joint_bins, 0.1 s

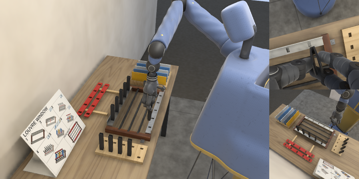R joints 111 17 -107 132 -66 8 108, 495 39 215, -2 3 -100, -9 99 4, 0, tips 0 -12 175, 15 15 178, -15 2 175. Torso joints 728. Base. Camera -242 1155 1213, 51 -66 -55, -78 -62 3

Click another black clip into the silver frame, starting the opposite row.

128 137 125 129 127 128 119 0 128 128 128 128 128 128 128 128 128 128 128 128 128
